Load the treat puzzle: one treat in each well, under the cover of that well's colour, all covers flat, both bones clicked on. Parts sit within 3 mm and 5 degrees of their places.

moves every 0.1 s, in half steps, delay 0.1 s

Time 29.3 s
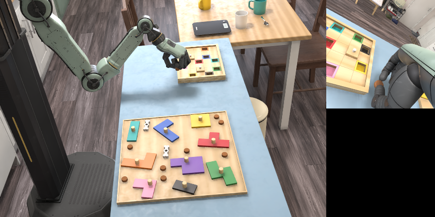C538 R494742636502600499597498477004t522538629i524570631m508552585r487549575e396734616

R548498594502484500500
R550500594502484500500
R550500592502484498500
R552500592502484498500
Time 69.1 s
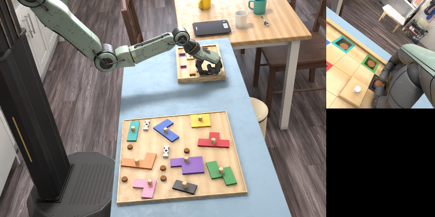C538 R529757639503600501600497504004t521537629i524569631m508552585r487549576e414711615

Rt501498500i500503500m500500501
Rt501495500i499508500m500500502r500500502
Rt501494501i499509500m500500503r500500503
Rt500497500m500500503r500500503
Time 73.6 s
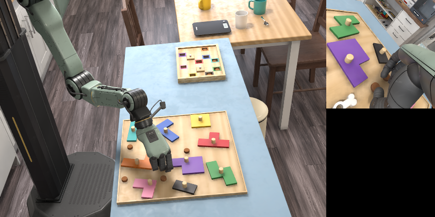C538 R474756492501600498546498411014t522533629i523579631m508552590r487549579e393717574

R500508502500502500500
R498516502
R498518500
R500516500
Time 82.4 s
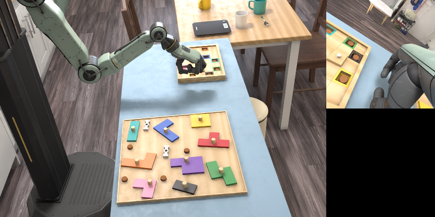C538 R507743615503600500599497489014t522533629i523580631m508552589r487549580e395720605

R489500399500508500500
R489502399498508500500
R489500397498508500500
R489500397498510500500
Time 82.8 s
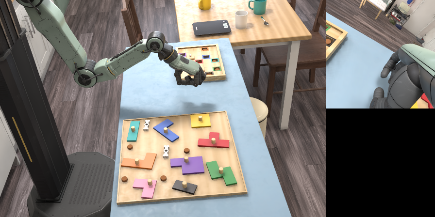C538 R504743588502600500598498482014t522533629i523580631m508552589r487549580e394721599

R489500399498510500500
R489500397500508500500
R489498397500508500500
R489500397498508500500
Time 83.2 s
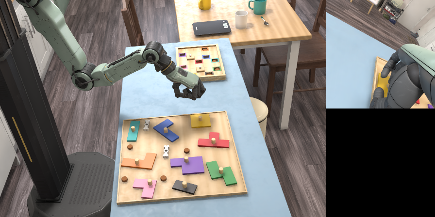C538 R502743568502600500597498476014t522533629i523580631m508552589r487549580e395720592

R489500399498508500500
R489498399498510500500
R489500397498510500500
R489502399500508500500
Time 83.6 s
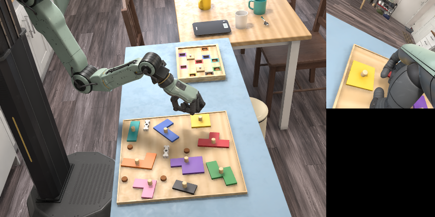C538 R500743545502600500595498470014t522533629i523580631m508552589r487549580e397718584

R489504401500508500500
R490512407498508500500
R491520415498508500500
R492534430498506500500
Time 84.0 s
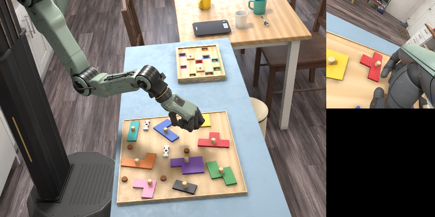C538 R498745523502600500593498464014t522533629i523580631m508552589r487549580e400714575

R493546446498504500500
R497544468
R499534488498502498500
R500520498
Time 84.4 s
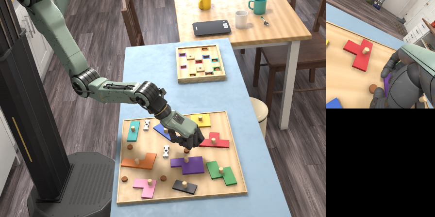C538 R497754513502600500592498462014t522533629i523580631m508552589r487549580e400714573

hold
hold
hold
R500510500
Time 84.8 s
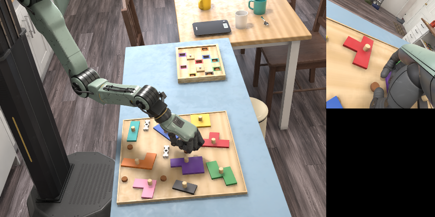C538 R497756513502600499592498461014t522533629i523580631m508552589r487549580e399714573

R500520500500500502500
R500520502
R500516500
R500510500
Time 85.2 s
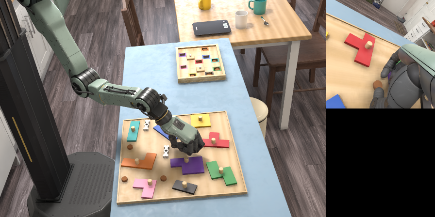C538 R497759513501600499592499462014t522533629i523580631m508552589r487549580e399714573

R500502500
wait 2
Rt500502500i500498500
Rt500505500i500494500
hold
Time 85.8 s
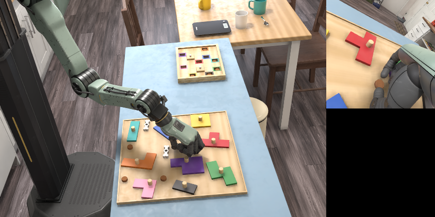C538 R497760513501600499592498461013t522534629i523579631m508552589r487549580e399714573

Ri501494500
Ri501494500
Rt500501500i501494500
Rt500498499i500499499
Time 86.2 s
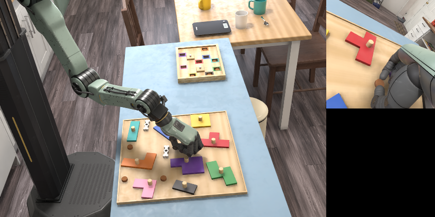C538 R497760513501600499592498461006t522537629i524572632m508552589r487549580e399714573

Rt500499499m500500498r500500498
Rt500502499i500498499m500500497r500500497
Ri500497499m500500497r500500497
Rm500500498
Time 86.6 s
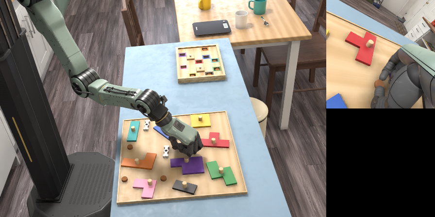C538 R497760513501600499592498461006t522537628i524571631m508552587r487549577e399714573

Rr500500499
Rm500500499
hold
R500498500r500500499
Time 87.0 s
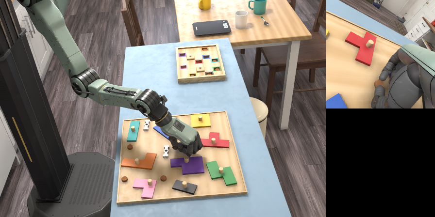C538 R497760513501600499592498461005t522537628i524570631m508552585r487549576e399714573

R500482500
R500464502
R503444514500498500500t500502500
R507432532500496500500
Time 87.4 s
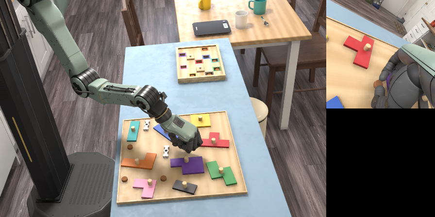C538 R497753514502600499592498462004t522537629i524570630m508552585r487549575e400714573

R511440557500492500500i500498500
R515460579500490502500
R520476593500488502500
R523488598502486500500
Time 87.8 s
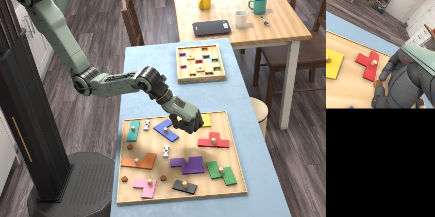C538 R500742530502600498595498469004t522538629i524569631m508552585r487549575e400715579

R519498601502486500500
R519500603502486500500
R521500603502486500500
R521500603502486500500
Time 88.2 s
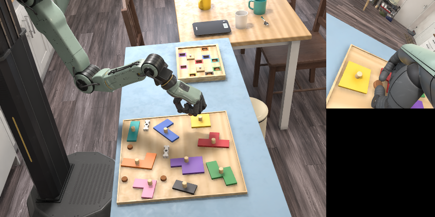C538 R504742553502600499598498479004t522538629i524569631m508552585r487549575e399717587

R521500601500486500500
R521500601500486500500
R521500601502484500500
R521500601502484500500
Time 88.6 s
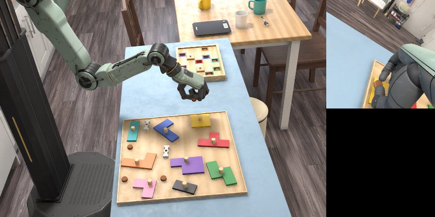C538 R509742576502600499599498490004t522538629i524569631m508552585r487549575e400718593

R521500601502486500500t501503499i501497499
R521500603502486500500
R519500603502486500500
R519500601500486500500
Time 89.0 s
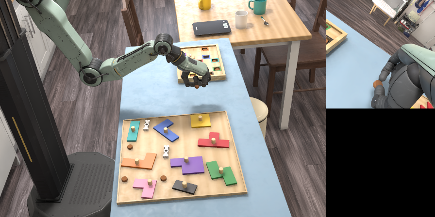C538 R513742599502600500600498501003t522538629i525569631m508552585r487549575e402717600

R521500601500486500500
R521498601502486500500
R521498601502486500500
R521500601502486500500
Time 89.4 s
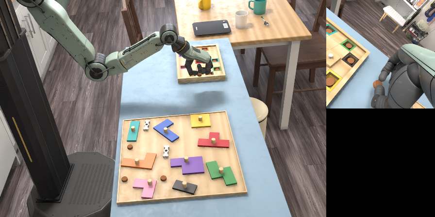C538 R517742621501600499599499512003t522538629i525569631m508552585r487549575e407715607

R521500601502486498500
R519500601502486498500
R519498601502486500500
R521498601502486500500
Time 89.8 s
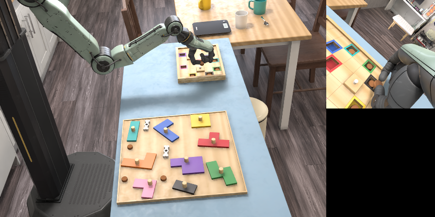C538 R522742644501600500597499522003t522538629i525569631m508552585r487549575e413711615

R521502599502486500500
R518504597500488498500
R518510593500488498500
R517518585502488498500
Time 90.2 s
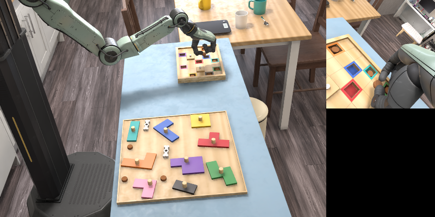C538 R526744669501600500594499533003t522538629i525569631m508552585r487549575e419706624

R516532571502490498500
R511544555502492500500
R507544532
R503534512502498498500
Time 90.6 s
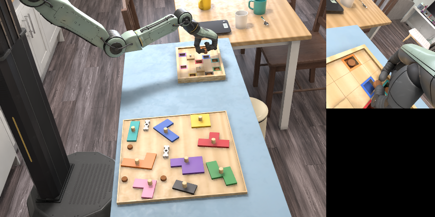C538 R528752679501600500593499538003t522538629i525569631m508552585r487549575e423701629

R502518500
R500506498
hold
hold
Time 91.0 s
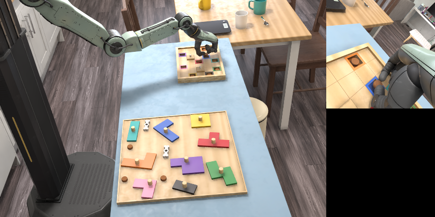C538 R529754679502600501592498538003t522538629i525569631m508552585r487549575e422702629

R500508498
R500514498
R500516498500502500500
R502512500
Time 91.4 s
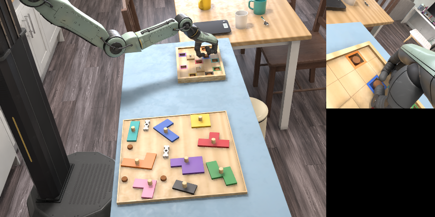C538 R529757679502600501593498537003t522538629i525569631m508552585r487549575e422702629

hold
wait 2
Rt500501499i500499499
Rt500499500i500499500
Ri500501500
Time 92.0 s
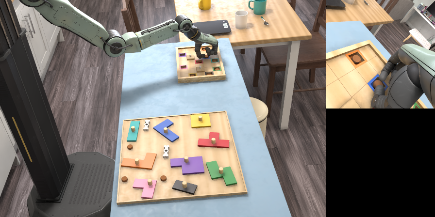C538 R529757679502600501593498537003t522538629i525569631m508552585r487549575e422702629

Rt500499500
Rt500498500i500504500m500500501r500500501
Rt500495500i499508500m500500503r500500503
Rt500493500i498510499m500500503r500500503
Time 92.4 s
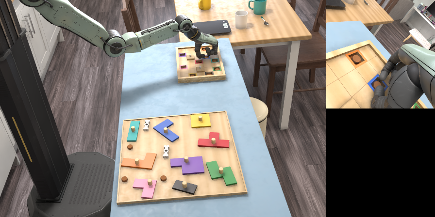C538 R529757679502600501593498537008t522535629i525573631m508552586r487548576e422702629

Rt500496500m500500503r500500503
Rt500499500
Rt500502500
hold
hold
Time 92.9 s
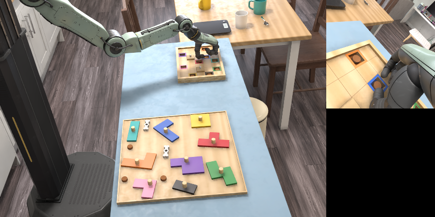C538 R529758679502600501593498537014t522533629i523580630m508552589r487548579e422702629

R500482498
R497462494
R486446475500502500500
R472444452500504500500
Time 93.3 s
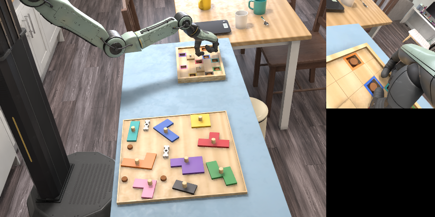C538 R528750677502600501593497537014t522533629i523580630m508552589r487549579e421703628

R460458431500504500500
R453476420500506502500
R450490412498506502500
R450496408498506502500
